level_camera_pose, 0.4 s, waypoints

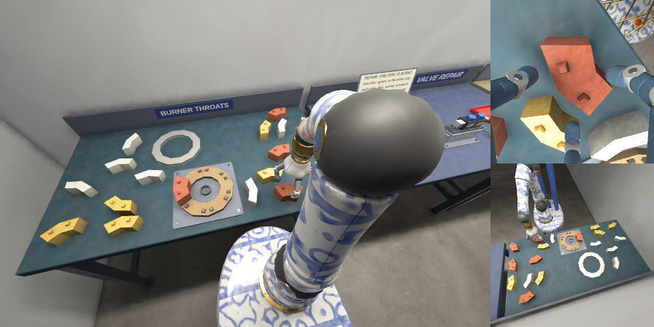R 168 579 368, -1 100 0, -87 -1 -50, 74, tips 0 -45 147, 39 22 147, -39 23 146. Base. Camera 653, 0 78 62, 100 0 0
R542645342499600500413499450074t500500500i500500500m500500500 B500500500

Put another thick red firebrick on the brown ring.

R542651343499600500413499450065t500507500i494497500m505497500
